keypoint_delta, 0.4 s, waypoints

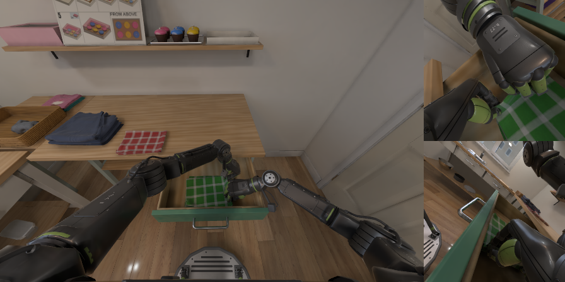R 82 665 264, -29 96 0, -96 -29 -2, 0, tips 15 35 125, 21 50 126, 4 50 126, -13 48 122, -27 49 109. L 79 664 376, -29 96 0, -96 -29 -2, 0, tips 14 -37 125, 21 -51 126, 4 -52 126, -13 -47 122, -28 -49 109. Base. Head 0 46. Camera 1431, 0 72 70, 100 0 0

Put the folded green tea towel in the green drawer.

R500500500538511501462488499t500482499i499523499m500524499r501521500l500525500 L500500500463488499537511501t501519498i500479499m500478499r500475500l500476500 B500500500
